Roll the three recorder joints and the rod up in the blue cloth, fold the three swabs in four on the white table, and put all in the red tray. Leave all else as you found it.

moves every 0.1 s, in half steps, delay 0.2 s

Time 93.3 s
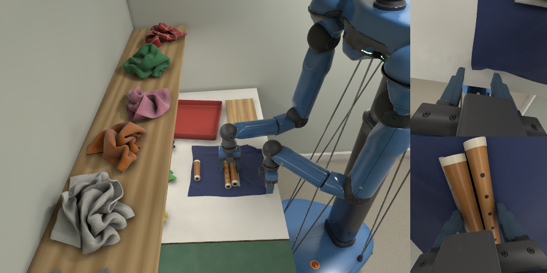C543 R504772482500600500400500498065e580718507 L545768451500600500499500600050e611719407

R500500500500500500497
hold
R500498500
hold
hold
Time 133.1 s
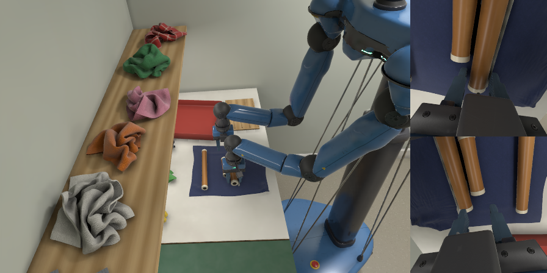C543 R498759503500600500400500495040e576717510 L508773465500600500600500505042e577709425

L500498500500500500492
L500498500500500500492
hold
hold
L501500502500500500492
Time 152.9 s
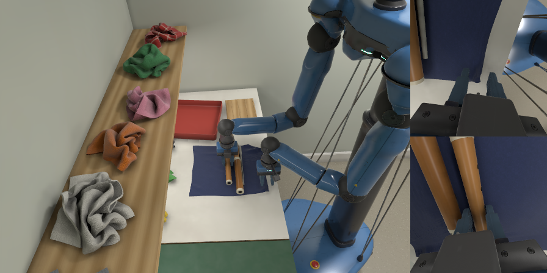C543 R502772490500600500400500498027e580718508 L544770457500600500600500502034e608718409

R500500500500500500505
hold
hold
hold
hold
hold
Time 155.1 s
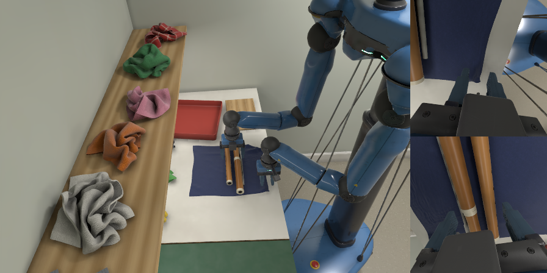C543 R508764494500600500400500498091e585718510 L544770457500600500600500502034e608718409

R501506504
R501510502
R500516500
R500524500
R500528500
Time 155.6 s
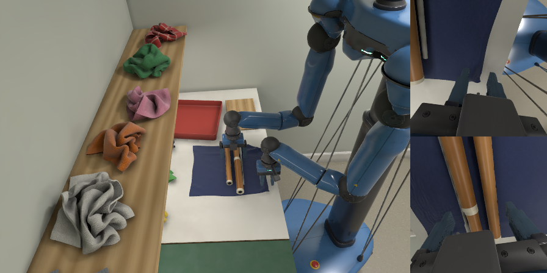C543 R508766495500600500400500498094e586718510 L544770457500600500600500502034e608718409

R500524500
R502516499
R502508499
hold
R500500500
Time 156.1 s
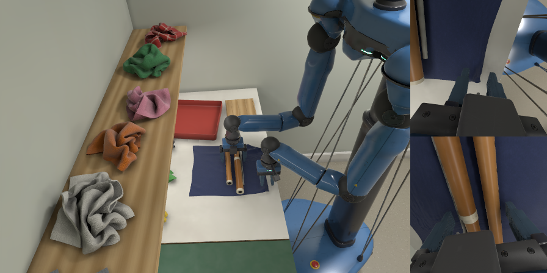C543 R508772495500600500400500498094e587718510 L544770457500600500600500502034e608718409

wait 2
R502500499500500500497
R504500501
R504498501
R504498501
R504500499500500500497
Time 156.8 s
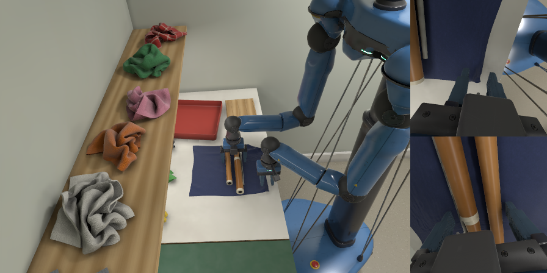C543 R509772495500600500400500498094e587718510 L544770457500600500600500502034e608718409

hold
R500498500500500500497
hold
R498500501500500500497
hold
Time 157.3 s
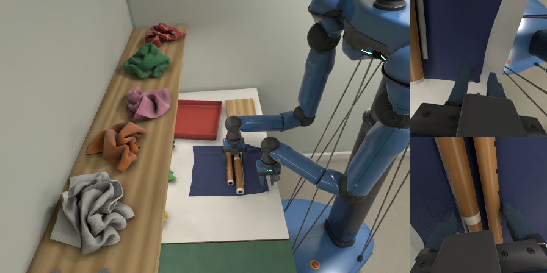C543 R510772495500600500400500498085e588718510 L544770457500600500600500502034e608718409

R500500500500500500497
hold
R502498499500500500497
hold
R500500500500500500497
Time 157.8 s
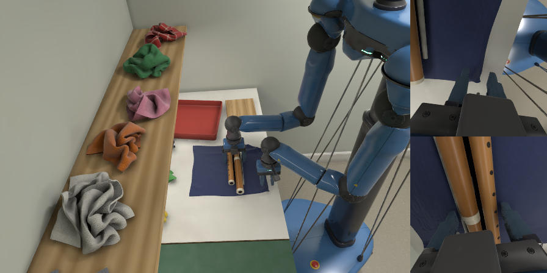C543 R509772495500600500400500498076e588718510 L544770457500600500600500502034e608718409

hold
R500500500500500500497
hold
R500500500500500500497
hold
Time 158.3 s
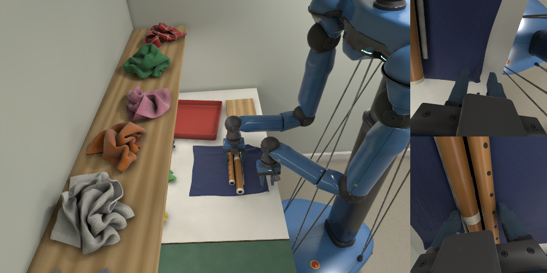C543 R509772495500600500400500498070e588718510 L544770457500600500600500502034e608718409

R500498500500500500497
hold
R500500500500500500497
R500500500
R500500500500500500497
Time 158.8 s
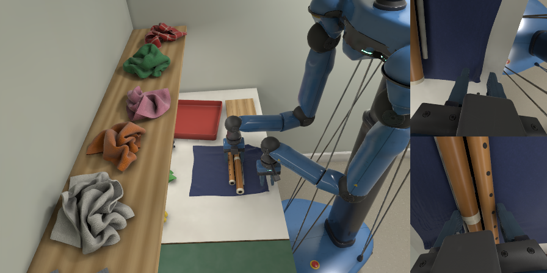C543 R509772495500600500400500498061e588718510 L544770457500600500600500502034e608718409

hold
hold
hold
hold
hold
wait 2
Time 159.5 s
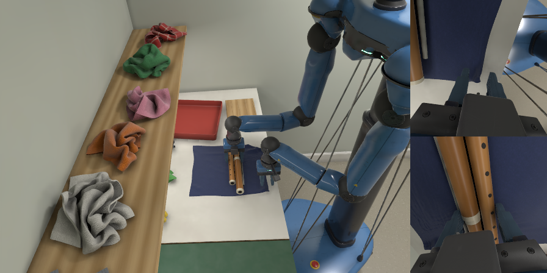C543 R509772495500600500400500498061e588718510 L544770457500600500600500502034e608718409

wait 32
R500498500500500500511
hold
hold
hold
hold
hold
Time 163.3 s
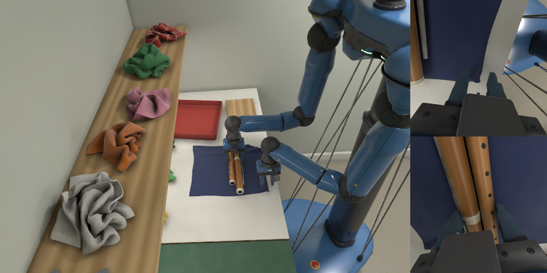C543 R509772495500600500400500498069e588718510 L544770457500600500600500502034e608718409

R500496500
R500488500
R501478502
R502470501
R502468501
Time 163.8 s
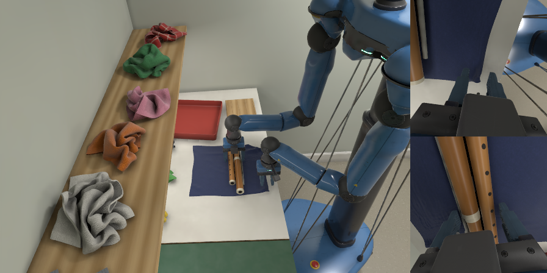C543 R509770495500600500400500498072e587718510 L544770457500600500600500502034e608718409

R502472501
R506480505500500500492
R515488508
R527492513500500500484
R541494517
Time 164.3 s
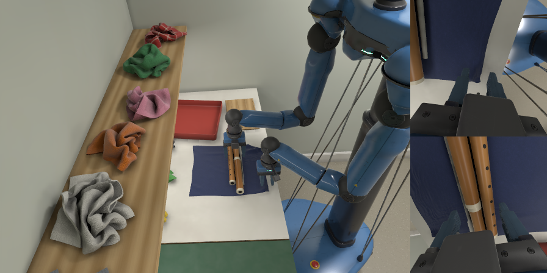C543 R511763497500600500400500498072e589719510 L544770457500600500600500502034e608718409

R550496521500500500488
R555496523
R555498523500500500492
R552498520
R547502517
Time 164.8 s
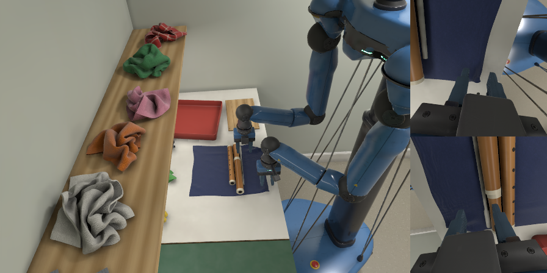C543 R523762502500600500400500498042e599718512 L544770457500600500600500502034e608718409

R542508517
R542512517500500500497
R542518517
R540522515
R535522513
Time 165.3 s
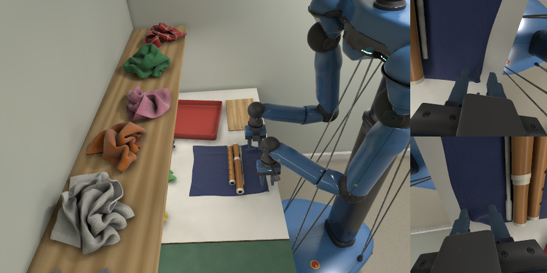C543 R536764506500600500400500498037e613716513 L544770457500600500600500502034e608718409

R528520510500500500497
R521516506
R511508503
R505502503
hold
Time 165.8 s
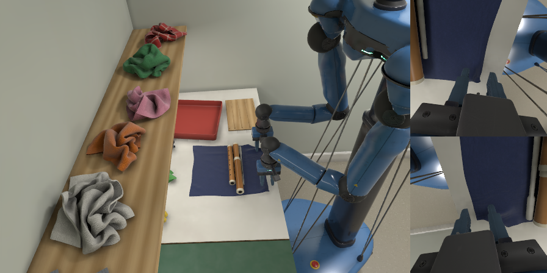C543 R544769509500600500400500498034e623714513 L544770457500600500600500502034e608718409

R500500500
hold
R499500502500500500497 L501500496500500500497
R501502510 L503502489
R501506518 L503506480
R501508525 L502510472
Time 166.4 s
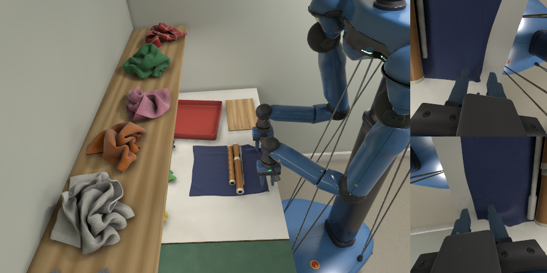C543 R544770510500600500400500498034e624713512 L544770456500600500600500502034e608718409

R499508525 L504512470500500500493
R498510521502500499495 L503512474498500501495
R500512515 L500512485
R500514506 L500514494
R501516502 L501514498
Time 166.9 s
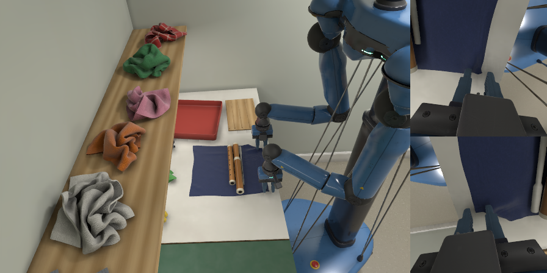C543 R544772516500600500400500498026e623713509 L545773449500600500600500501026e611719406

R500516500 L500512500
R500510500 L500508500
hold
hold
hold
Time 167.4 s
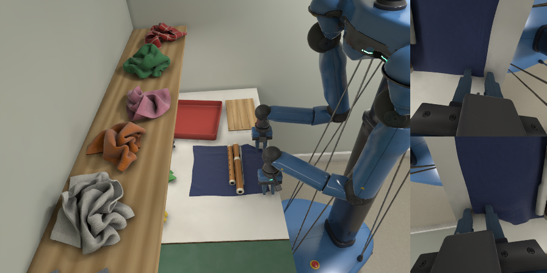C543 R544775517500600500400500498026e623713508 L545775449500600500600500502027e612719406

R500502500500500500487 L500502500500500500493
hold
hold
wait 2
R502502499 L502502499499500498493
hold
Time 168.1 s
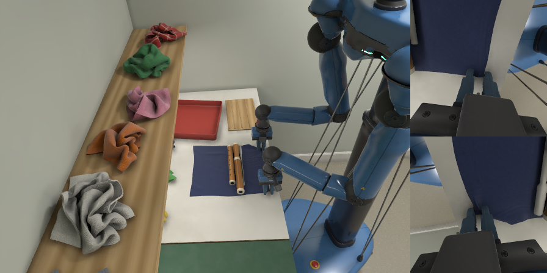C543 R544775516499600500400499498013e623713508 L545775449500600500600500501019e612719406

hold
R502502499499500498493 L502502499500500500495
R502502499499500498493
R502502499500500500493 L502502499499500498497
R502502499500500500495
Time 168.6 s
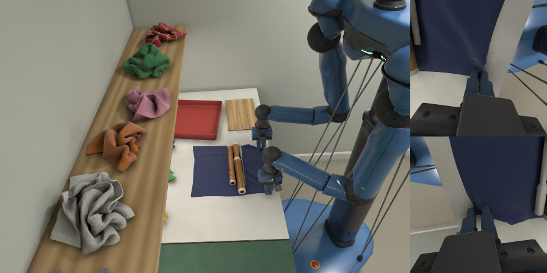C543 R544775516500600500400500498013e623713508 L545775449500600500600500502006e612719406

hold
L500502500500500500500
L500502500500500500497
L502502499500500500504
hold
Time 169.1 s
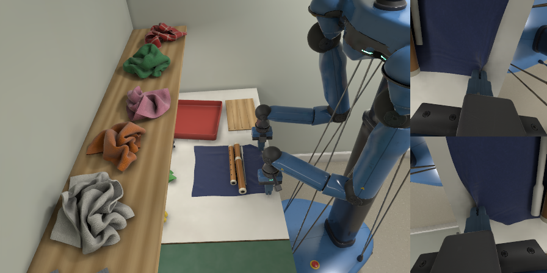C543 R544775516499600500400499498002e624713508 L545775449500600500600500502002e612719406

hold
L500502500
hold
hold
hold
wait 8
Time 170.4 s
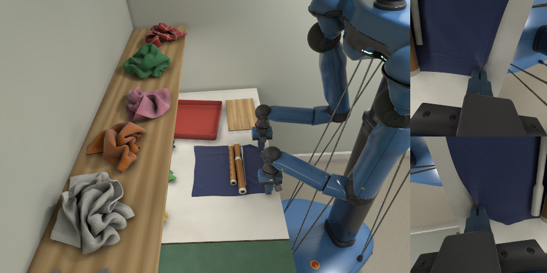C543 R544775516499600500400499498002e624713508 L545775449500600500600500502002e612719406

hold
hold
hold
hold
hold
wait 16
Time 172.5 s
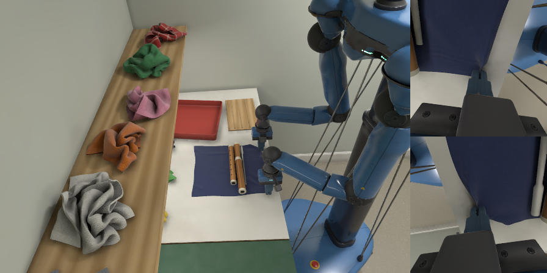C543 R544775516499600500400499498002e624713508 L545775449500600500600500502002e612719406

hold
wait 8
R498498501 L500498500
R497494503 L498494499
R495486506 L495486497
R494480508 L493480496
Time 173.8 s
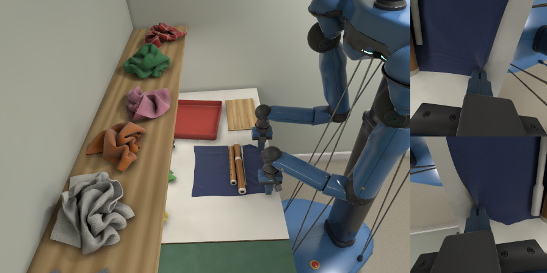C543 R544775516500600500400500498002e623713508 L545775449500600500600500502002e612719406

R490474509 L493476496
R490472509 L493474496
R490476509 L491476497
R492478509 L493478496
R494484508 L494482495
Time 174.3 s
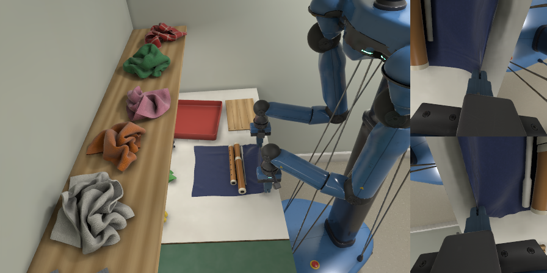C543 R542769518500600500400500498002e621714507 L543770448500600500600500501002e611719407

R496488507 L496490495
L498496494
R499498504
hold
hold
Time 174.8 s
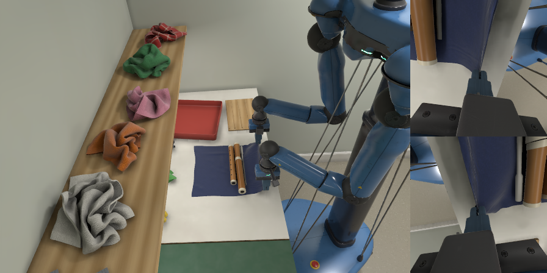C543 R540766520500600499400500498002e619715507 L541766448500600501600500501002e609719407

R495492504 L498492499498500501500
R490480501502500501500 L492482502499500502500
R485470500501500504500 L485470505499500502500
R481462499501500504500 L481462506499500502500
R477462499501500504500 L475462507499500502500
